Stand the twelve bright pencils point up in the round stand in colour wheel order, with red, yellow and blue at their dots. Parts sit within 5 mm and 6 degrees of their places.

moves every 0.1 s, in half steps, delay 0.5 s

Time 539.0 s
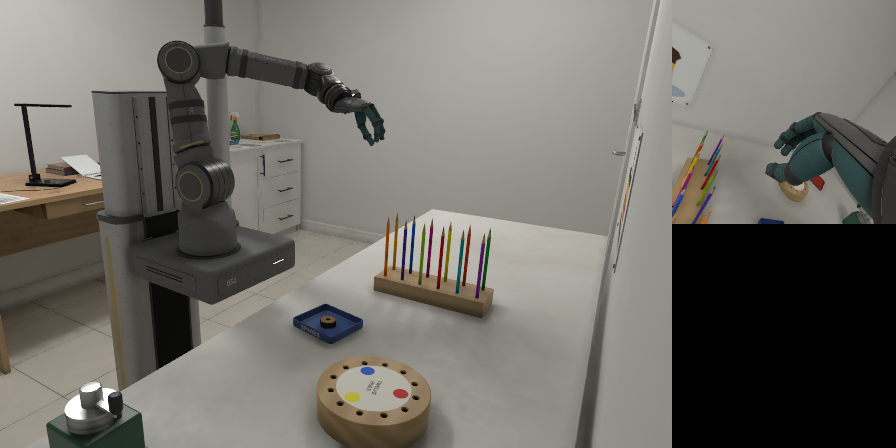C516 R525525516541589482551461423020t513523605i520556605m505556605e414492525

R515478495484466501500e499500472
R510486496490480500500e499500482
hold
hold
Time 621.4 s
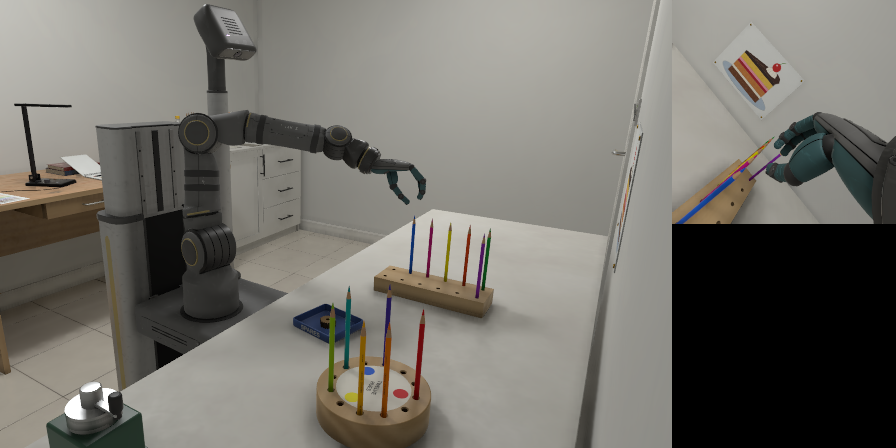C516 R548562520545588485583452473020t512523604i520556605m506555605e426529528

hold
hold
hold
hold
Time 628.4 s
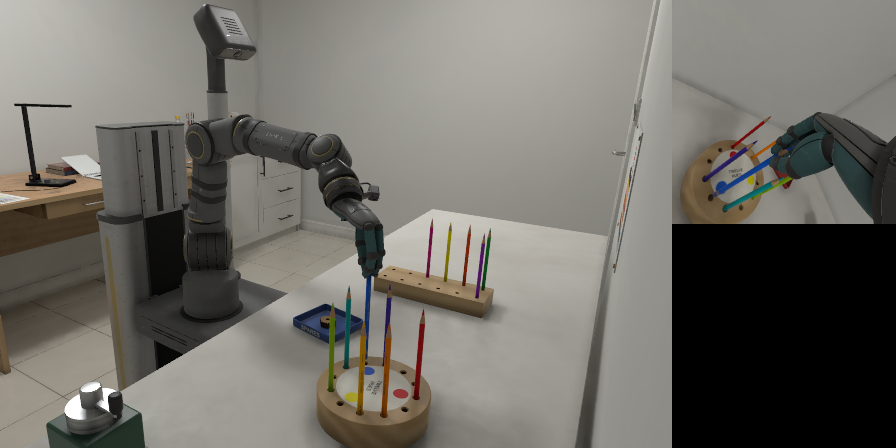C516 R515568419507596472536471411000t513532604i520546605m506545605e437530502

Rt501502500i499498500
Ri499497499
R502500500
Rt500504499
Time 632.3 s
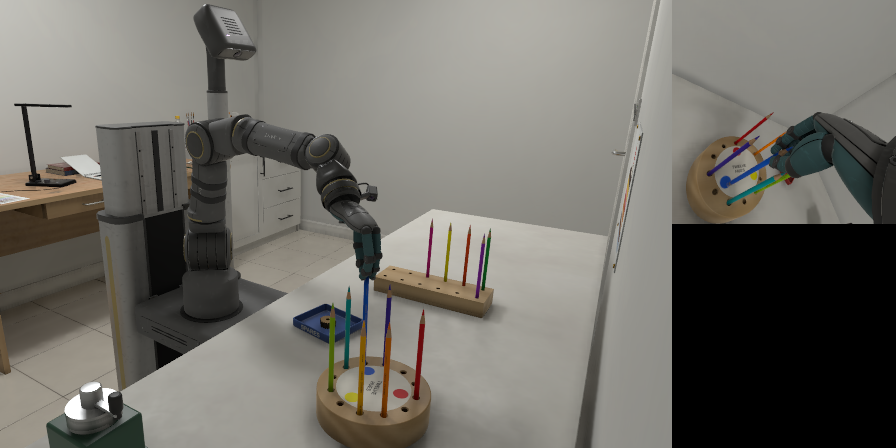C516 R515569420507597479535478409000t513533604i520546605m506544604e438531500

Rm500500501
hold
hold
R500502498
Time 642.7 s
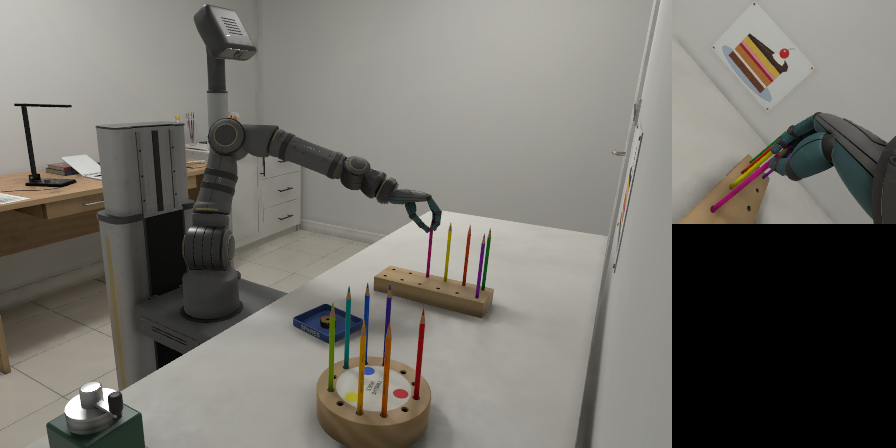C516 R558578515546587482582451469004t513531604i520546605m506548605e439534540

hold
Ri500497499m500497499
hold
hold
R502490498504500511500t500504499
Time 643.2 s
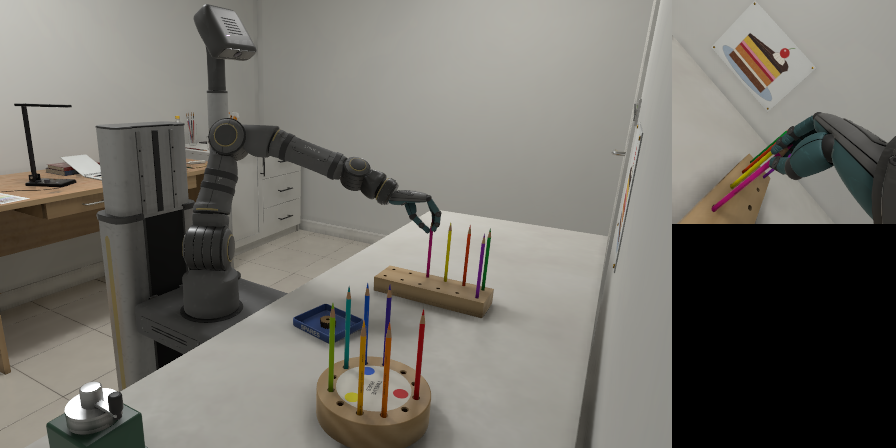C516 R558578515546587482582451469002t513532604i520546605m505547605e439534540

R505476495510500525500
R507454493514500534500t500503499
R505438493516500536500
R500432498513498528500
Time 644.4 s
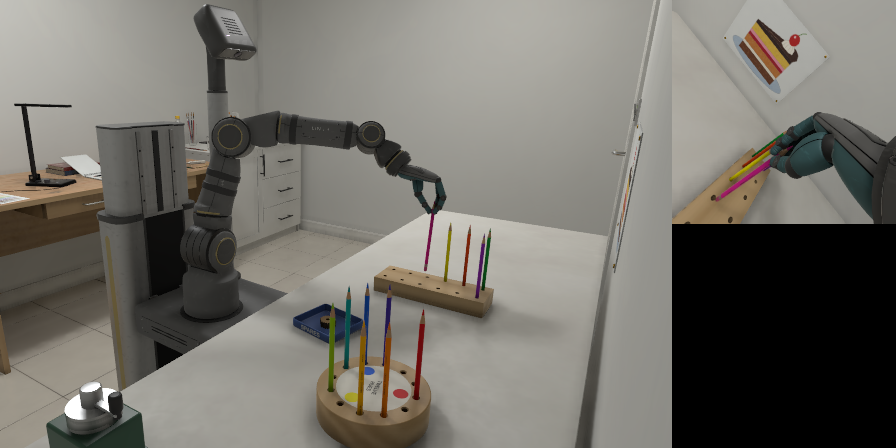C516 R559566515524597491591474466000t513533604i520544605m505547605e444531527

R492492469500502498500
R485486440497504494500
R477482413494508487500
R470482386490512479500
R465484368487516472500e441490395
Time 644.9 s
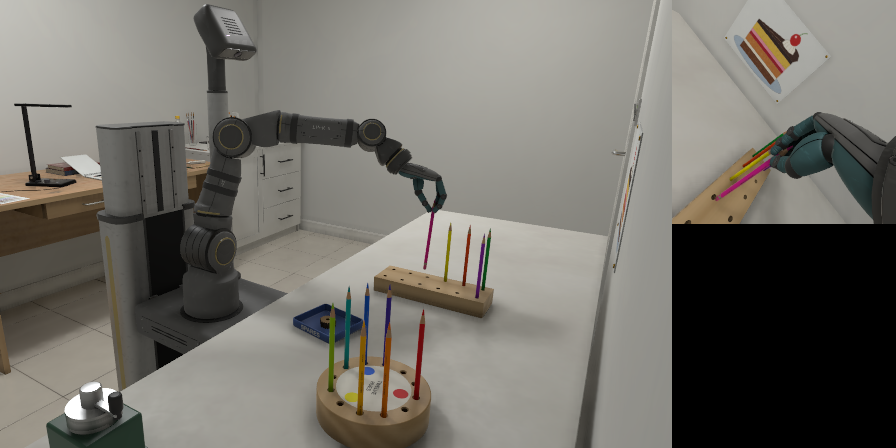C516 R559566515523597492591475466000t513533604i520544605m505547605e444531527

R463486360487518470500
R463486358487520470500
R463484356488522476500
R462488354489524484500
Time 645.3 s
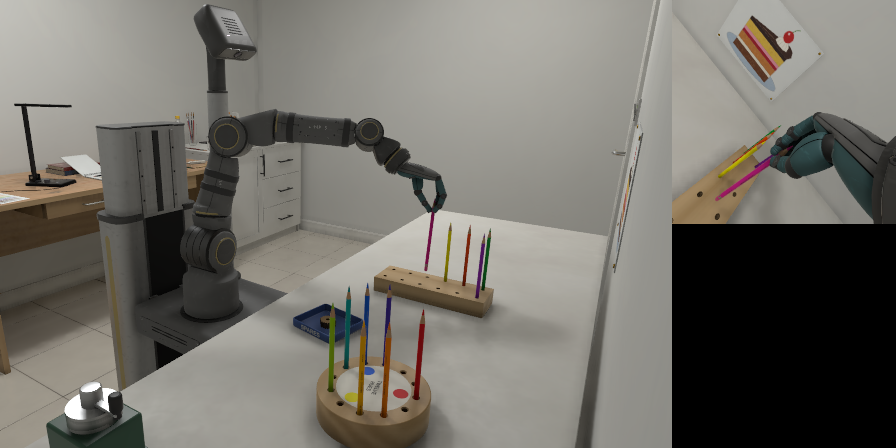C516 R556564506527596489589471464000t513533604i520544605m505547605e440529520

R464492354492526491500
R466494354495528495500
R468498365498526498500e522498522
R473498379500524500500e531498525
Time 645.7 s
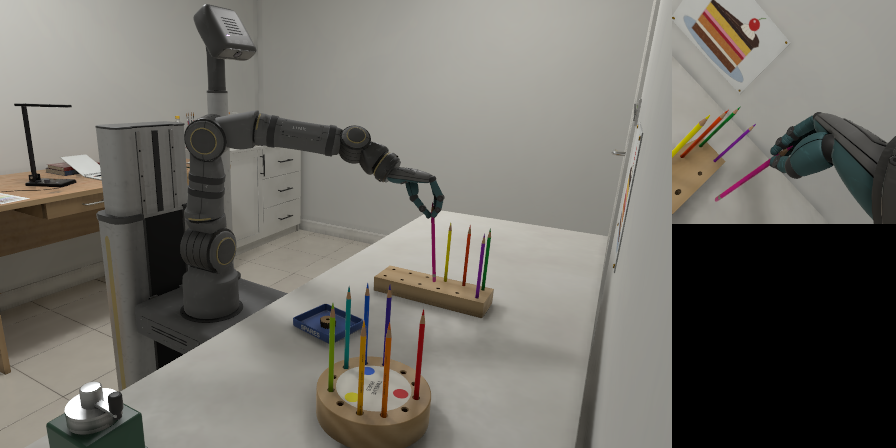C516 R551562484540589479579455458000t513533604i520544605m505547605e432529506

R474496387500522500500e524502500
R473494379505522505500e513512445
R470498365510522510500e506526397
R470508351517522517500e511544368
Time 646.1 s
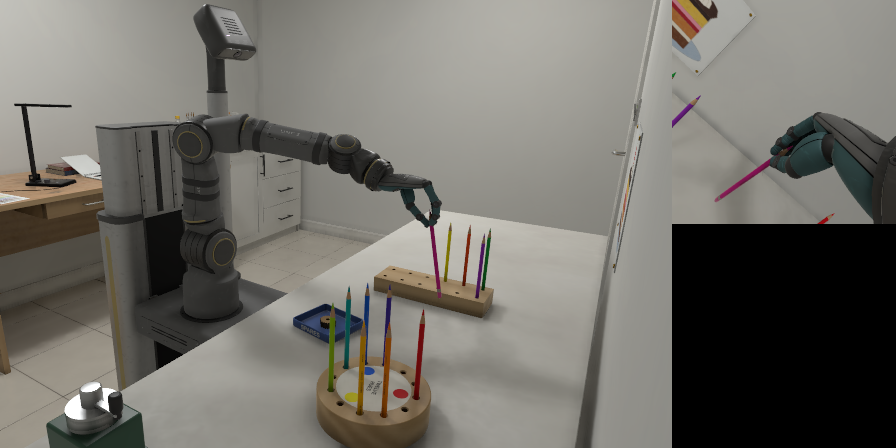C516 R546560460541586470570449450000t513533604i520544605m505547605e431529505

R469518349522520521500
R470524353522518521500
R470528365519514517500
R475530391512510512500
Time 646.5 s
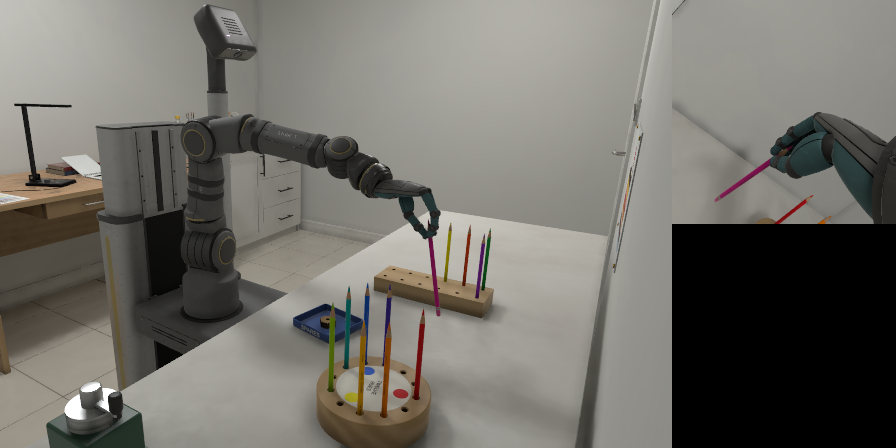C516 R541559439536587467563451440000t513533604i520544605m505547605e434530500

R480530420
R488526453
R494520477
R498516490
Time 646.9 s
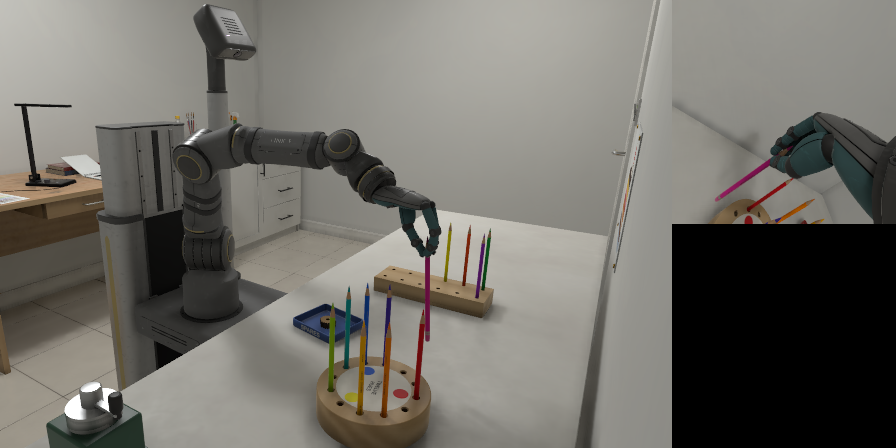C516 R537561419524593474561464430000t513533604i520544605m505547605e438540480

hold
hold
R500502500
hold
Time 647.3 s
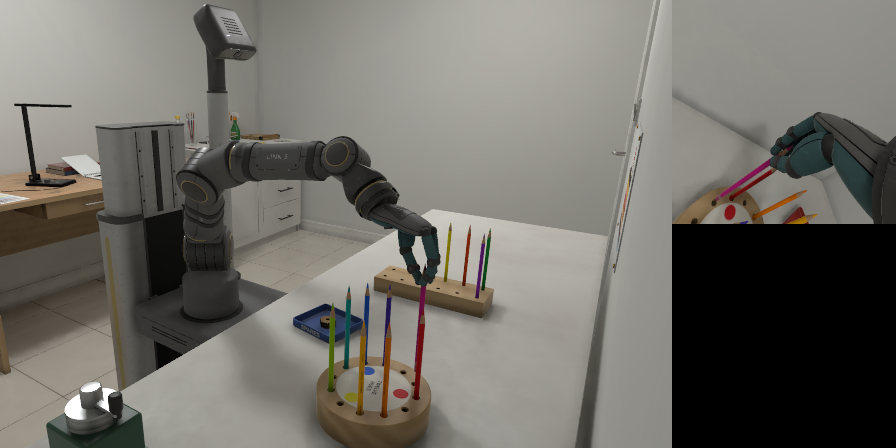C516 R534567406520595477560470426000t513533604i520544605m505547605e440544475

hold
hold
hold
hold
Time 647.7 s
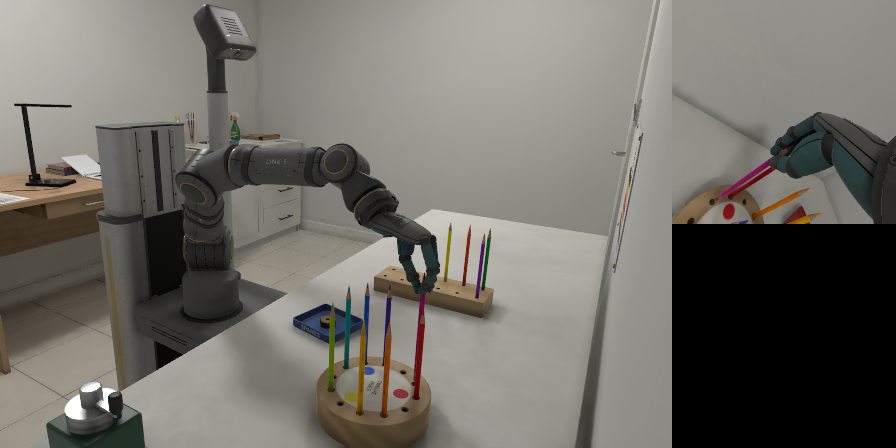C516 R534568406520595476560469426000t513533604i520544605m505547605e440544475

R500498502
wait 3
R500500500
R500504502
R501508504
R501510504
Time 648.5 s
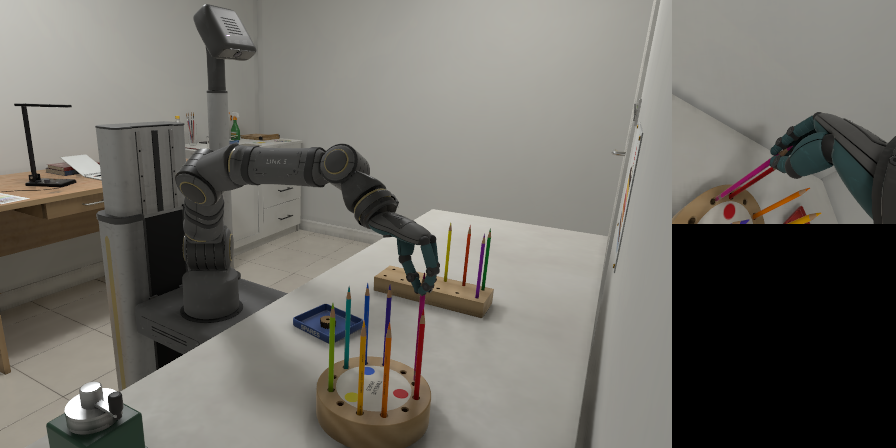C516 R534568406520595476560469426000t513533604i520544605m505547605e440544475

R500510502
R500512502
R500512500
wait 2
R500502500
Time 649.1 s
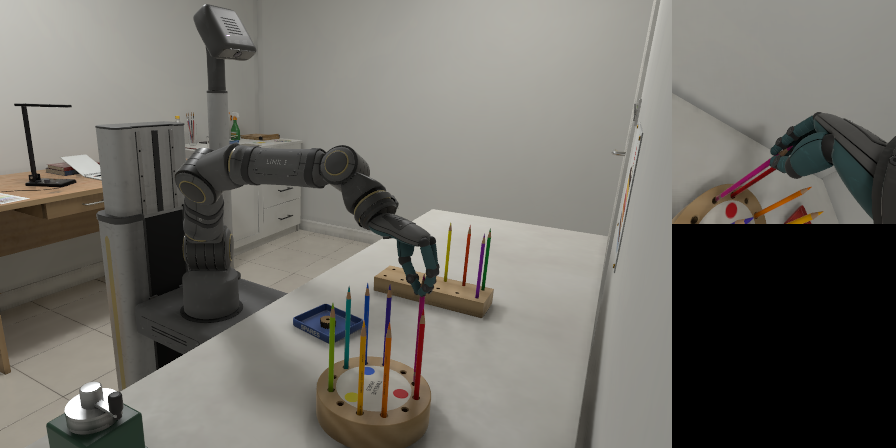C516 R534569407520595476560469426000t513533604i520544605m505547605e440544475

hold
hold
hold
hold
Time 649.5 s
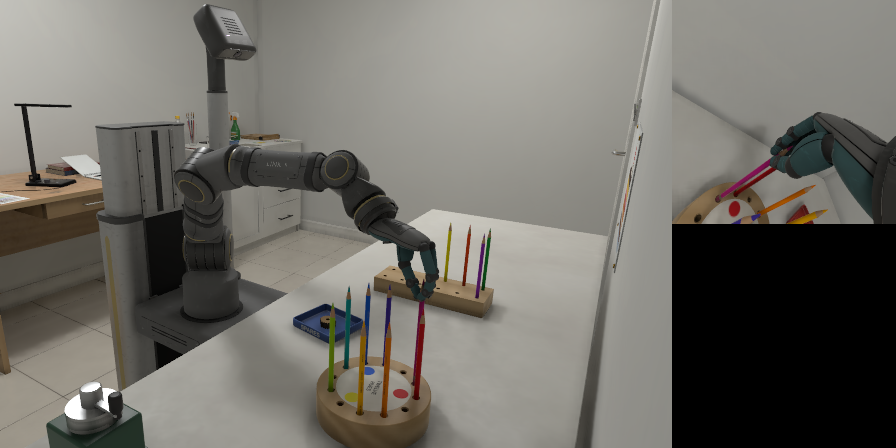C516 R534571407520595476560469426000t513533604i520544605m505547605e440544475

hold
R498514498
R497530496e491504494
R495540497
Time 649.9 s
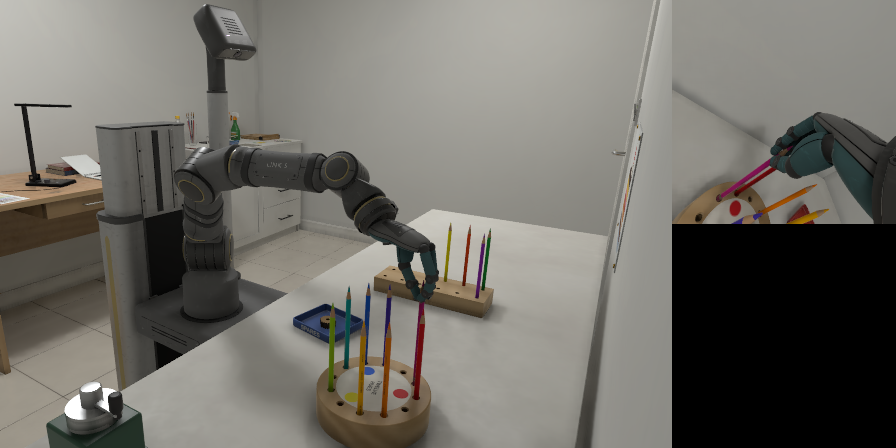C516 R534571407520595476560469426000t513533604i520544605m505547605e439544475

R495540497
R497528496
R500516498
hold
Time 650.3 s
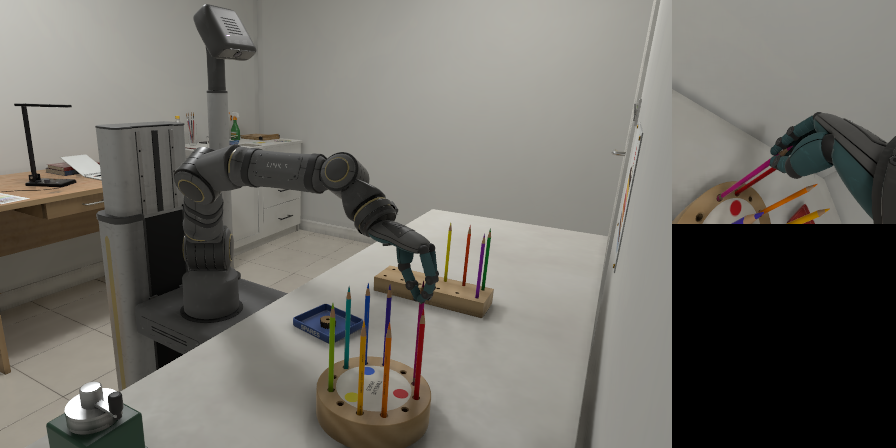C516 R534573407520595476560469426000t513533604i520544605m505547605e439544475

hold
hold
R502500498
R503500495t500499500i500502500m500501500
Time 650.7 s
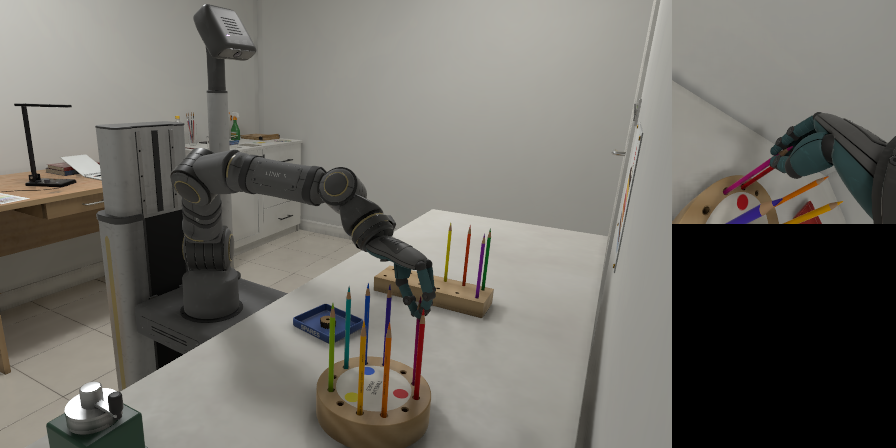C516 R533578406520595476560469426000t513533604i520544605m505547605e438544474

Rt500494500i500507500m500506500
R505498495t500491500i501510500m500508500
R503492495t500492500i500509500m500507500
R501486496
R498468500
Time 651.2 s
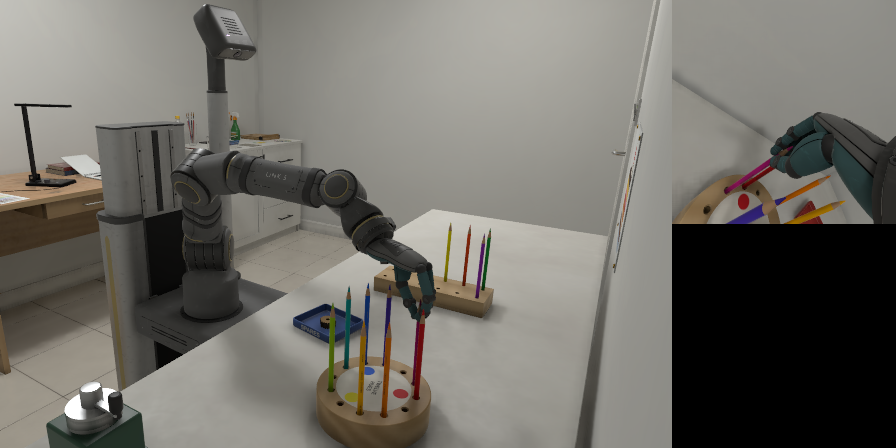C516 R533578406520595476560469426000t513533604i520545605m505547605e438544474

R499450506
R504430524
R512420545498498498500
R524424577495494495500
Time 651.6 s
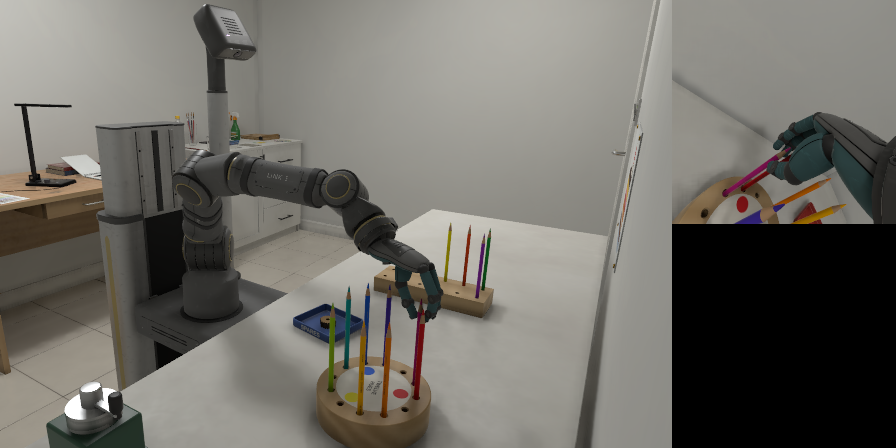C516 R534577405520595476560469426018t513524604i520555605m505555605e439545474

R532436604490490490500e485460555
R538452623485486486500
R542466633483482483500
R542476637485480482500
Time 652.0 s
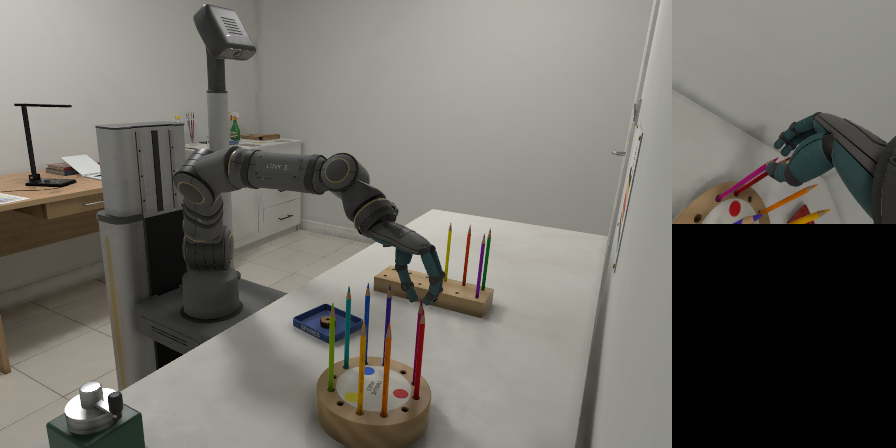C516 R535567409520595476560469427019t513523604i520555605m505555605e440543476

R542484637487478484500
R542490637490478488500e495470584
R544494636492476489500
R544496636492476491500
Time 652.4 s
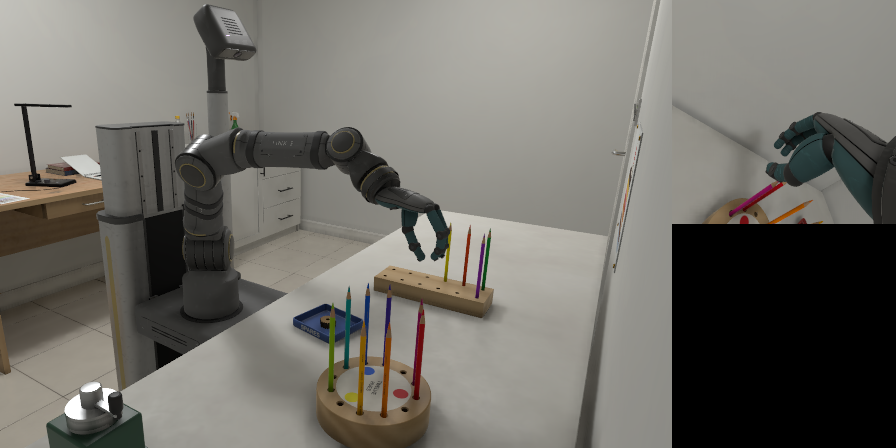C516 R540559425528592471562460433019t513523604i520555605m505555605e437536486

R544498636494474491500e505486576
R544502636495476493500e506492560
R546504634495476497500
R546506634498476500500
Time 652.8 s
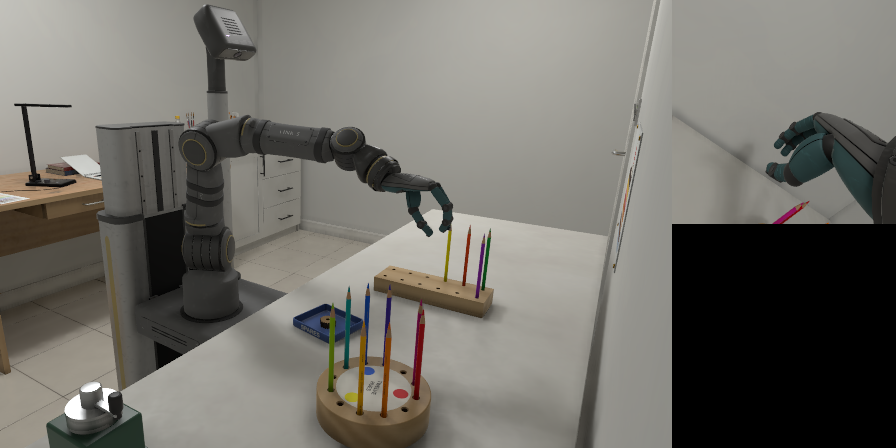C516 R548556450540586469567450445019t513523604i520555605m505555605e435531500

R546506636500478502500
R546506636503478506500
R546510634503482508500
R545518628503484508500
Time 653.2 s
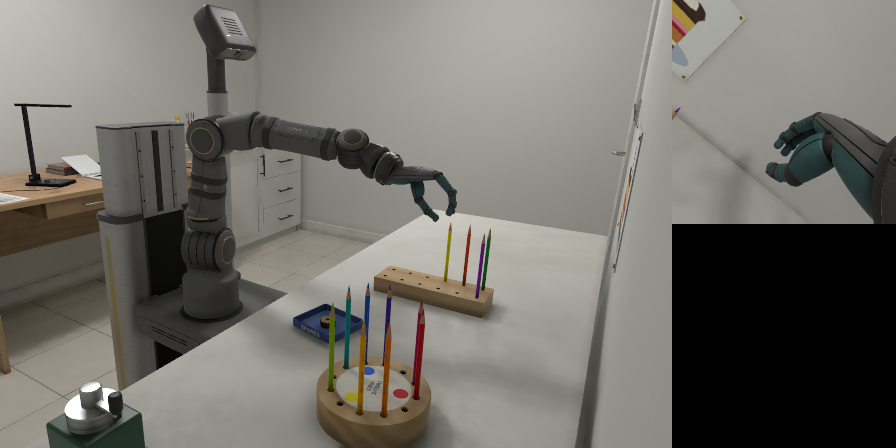C516 R554556469546584472571446455019t513523604i520555605m505555605e436529511

R541526619501488506500
R533532594
R522536565
R512532536
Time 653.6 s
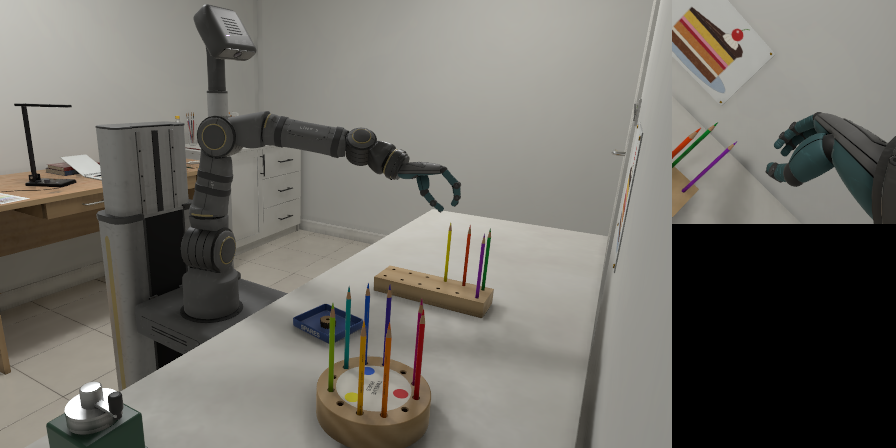C516 R561557491548585477577447463019t513523604i520555605m505555605e440529521

R505526517
R503516504
R500510500
hold
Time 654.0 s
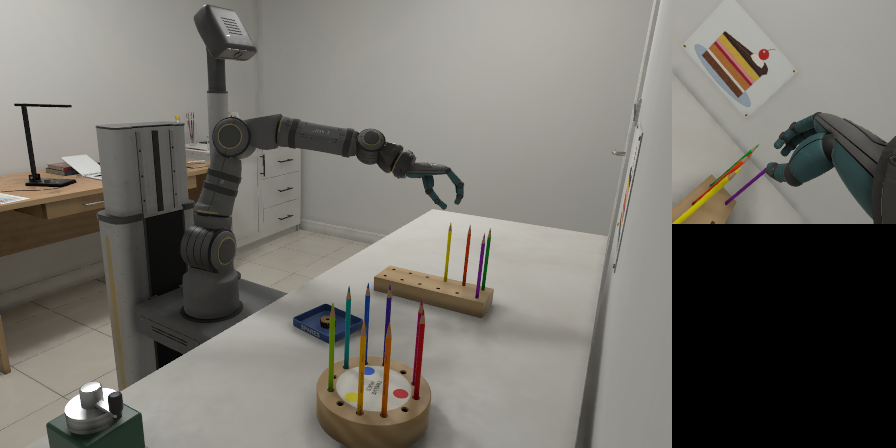C516 R567562508546586480580450467019t513523604i520555605m505555605e445532530

hold
hold
hold
hold
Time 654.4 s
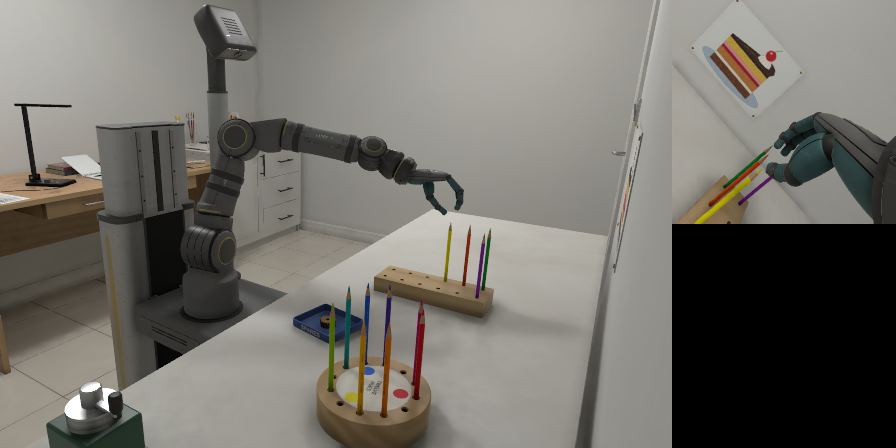C516 R568565510546586480580450467019t513523604i520555605m505555605e446533533

R499500496
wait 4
R499486496
R499470496
R499444496
R500428498
R500428498
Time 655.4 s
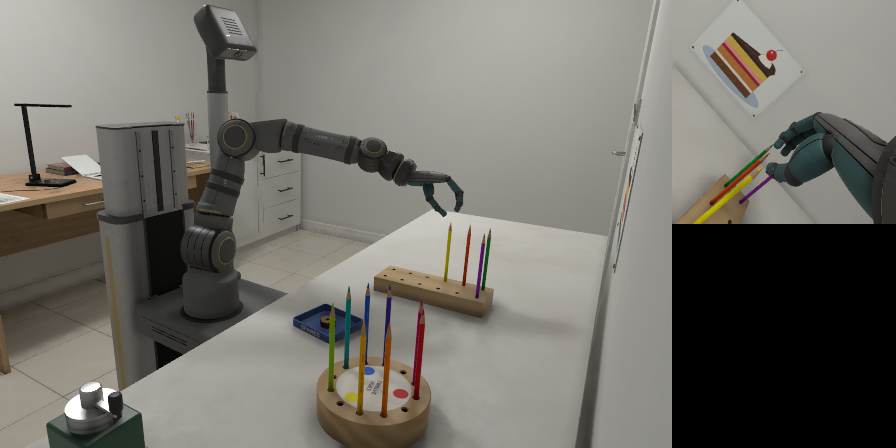C516 R567566510546586480580450467019t513523604i520555605m505555605e446533533

R500440498
R500462498
hold
R500492498
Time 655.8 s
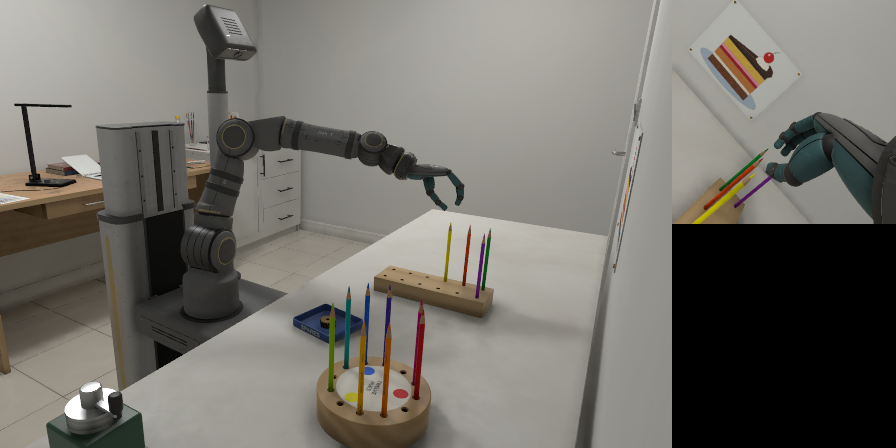C516 R568559510546586480580450467019t513523604i520555605m505555605e445532531

hold
hold
hold
hold
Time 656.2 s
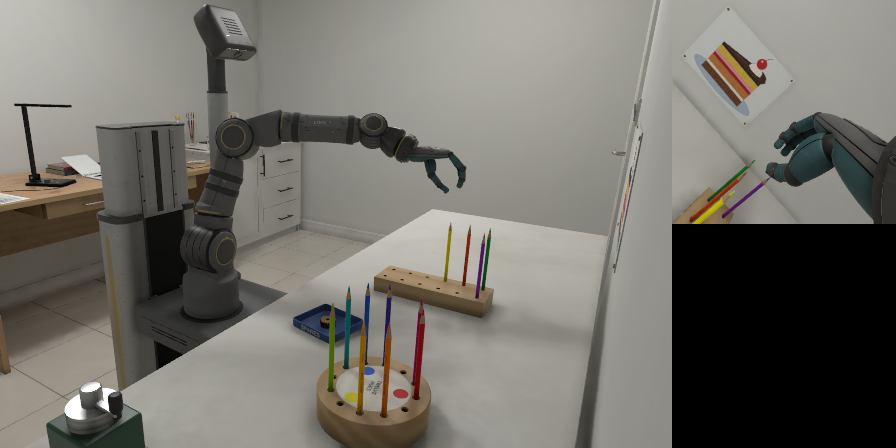C516 R567551510546586480580450467019t513523604i520555605m505555605e446532529

R498496498
R496490501500498498500
R492480501499498496500
R490472502499498494500
R486462502501500492500
R482456503501500492500e479494494
R480450503500500490500e477494494
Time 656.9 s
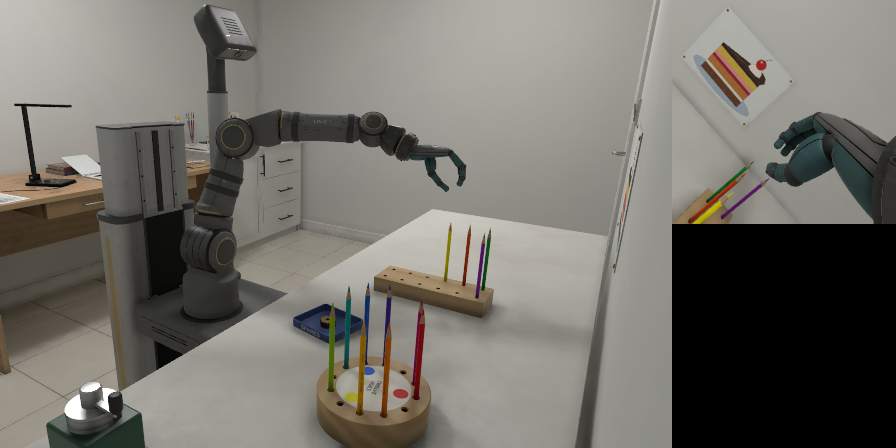C516 R567551510546586480580450467019t513523604i520555605m505555605e445532529

R478448502500500490500e474494492
R477448498502500489500e474494488
R477450494504500489500e475492484
R478454490504500489500
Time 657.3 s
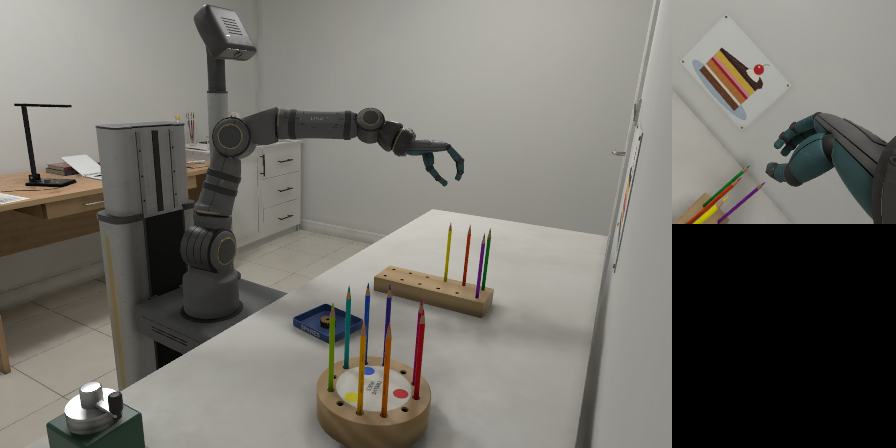C516 R566546511549585480578447468019t513523604i520555605m505555605e443531528

R481460485506500491500e479494475
R485470482507500493500e483496473
R488482480508500497500e489496470
R495494481508500499500e495498470
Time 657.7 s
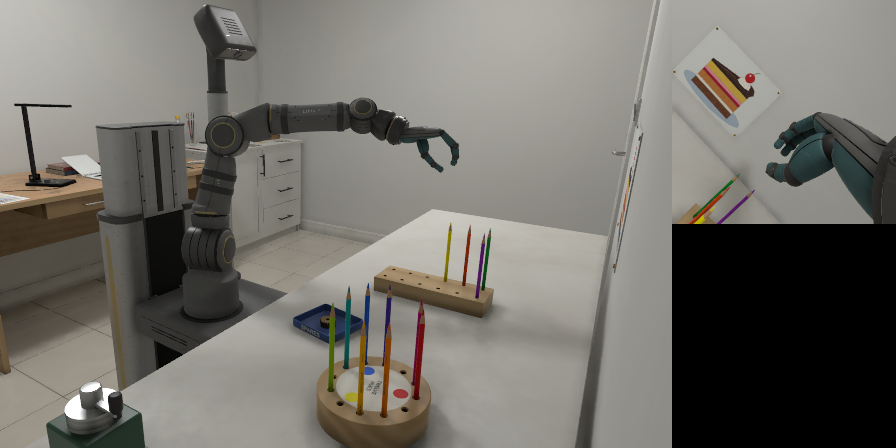C516 R563538511554582481575443468019t513523604i520555605m505555605e439530526

R503506481506500501500e503498469
R509518482507500503500e509500472
R514528485505500505500
R516536489503500508500
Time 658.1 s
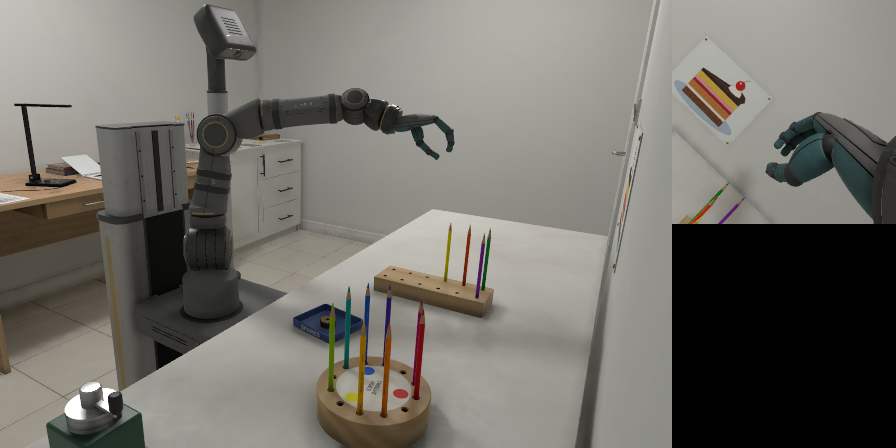C516 R560532509558580484572440466019t513523604i520555605m505555605e436529522

R519542493502502510500
R522546498500502510500e525504490
R523548502498500511500e526504497
R522546508496500511500e525504504
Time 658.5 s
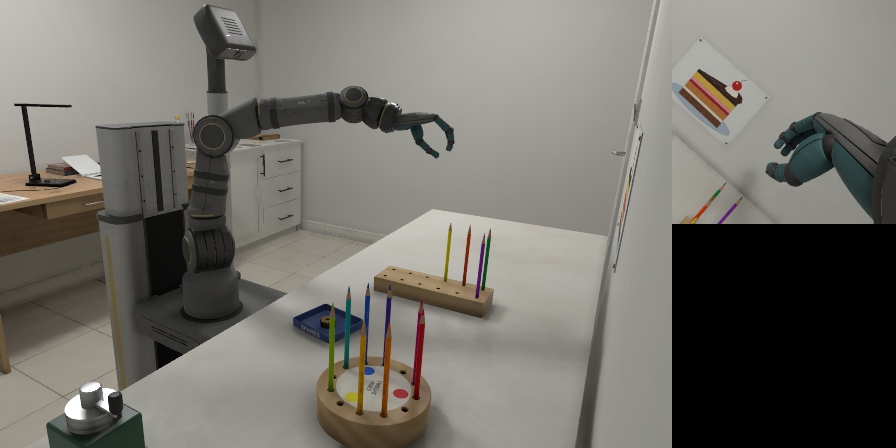C516 R560533507558581487573442463019t513523604i520555605m505555605e437529517

R520548513494500511500e526504508
R518540511492500510500e522504508
R514536512491500508500e518504509
R512528512493500505500e516504509
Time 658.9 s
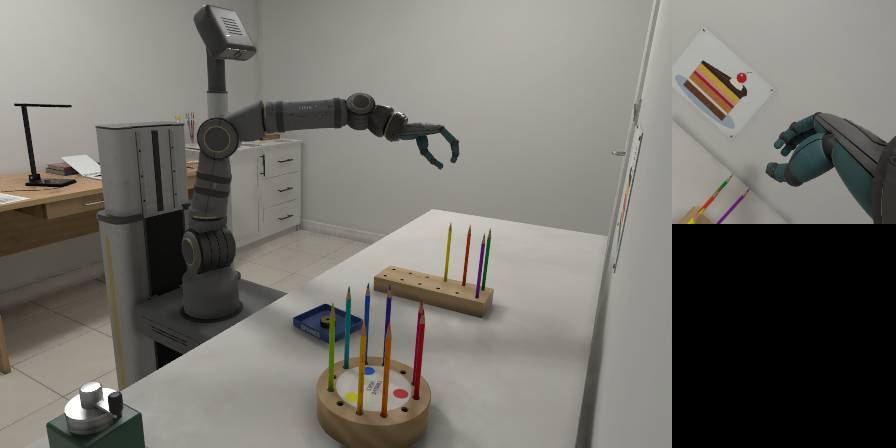C516 R563539506554583487575446462019t513523604i520555605m505555605e440529515

R510524510495500505500e512504508
R508518509494500503500
R505512507496500503500
R503506504
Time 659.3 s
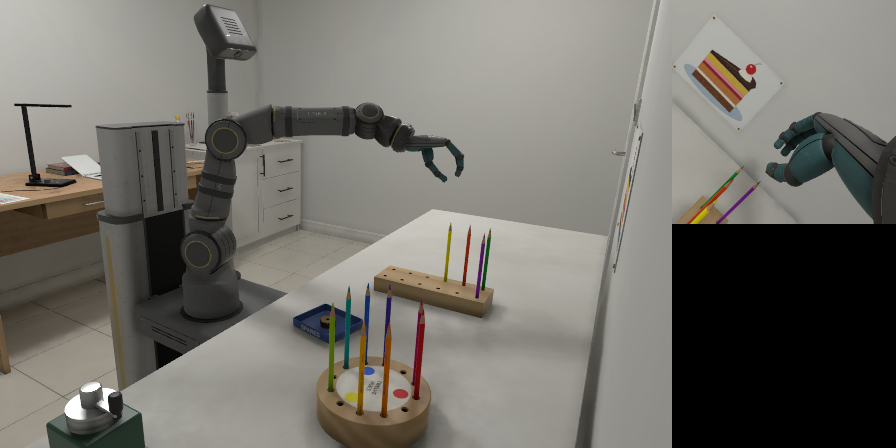C516 R566547507549586484578449464019t513523604i520555605m505555605e444530516

hold
hold
hold
R500510498
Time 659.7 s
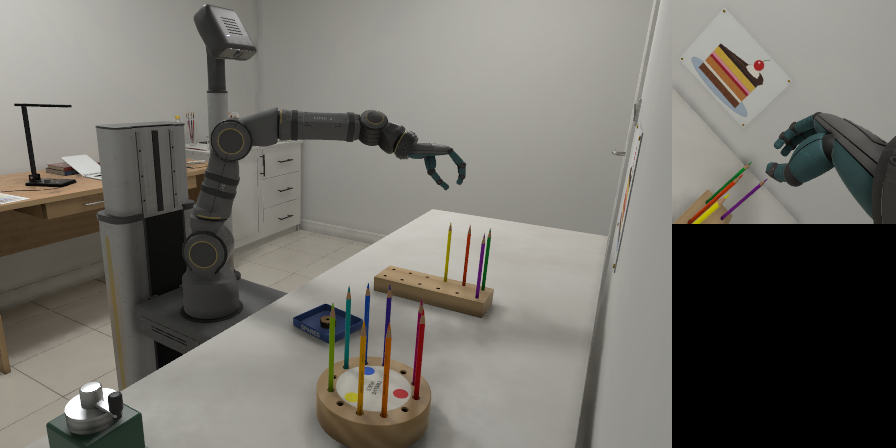C516 R567551509547586481579450466019t513523604i520555605m505555605e446530517

R500524498
R500548498
R498566498
R498568498
R498558498
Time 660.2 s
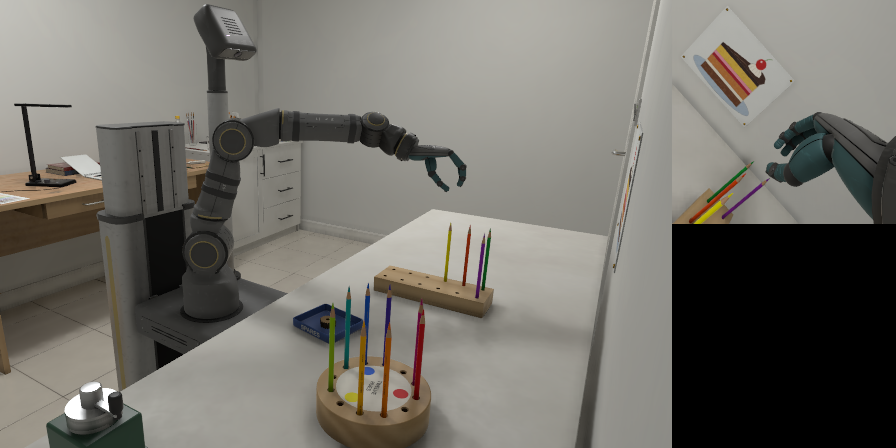C516 R568551510546586481580450466019t513523604i520555605m505555605e446531517

R500540498
R500524498
hold
hold
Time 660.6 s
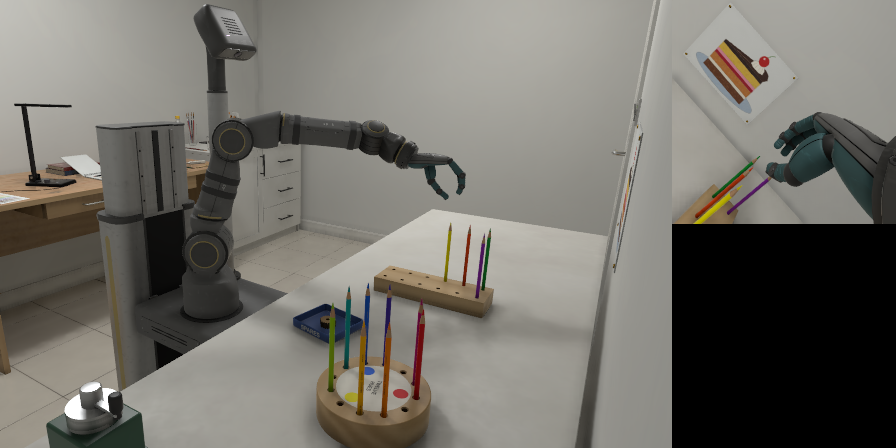C516 R568559510546586481580450466019t513523604i520555605m505555605e446530517

hold
hold
R498516500t500504500i500497500m500495500
R498532502
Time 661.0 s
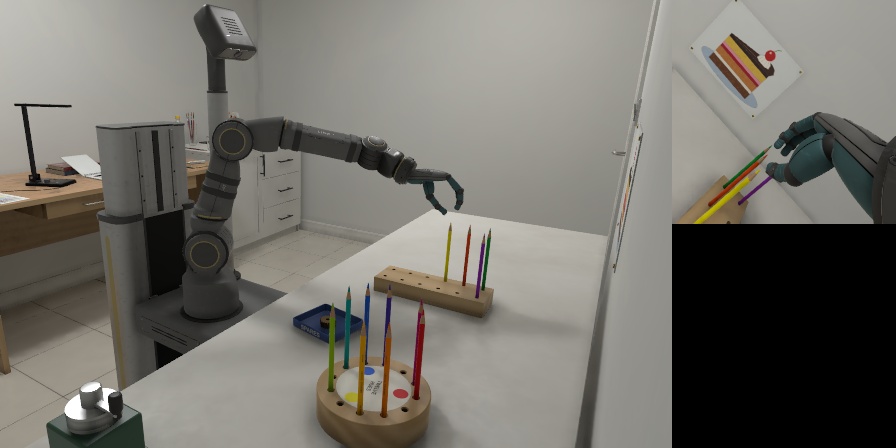C516 R568565510546586481580450466019t513523604i520555605m505555605e446530517

R498552502i500497500m500495500
R498560502t500503500i500497500m500495500
R498558500i500497500
R498548500t500503501i500497501
R500532498t500503501i500496501
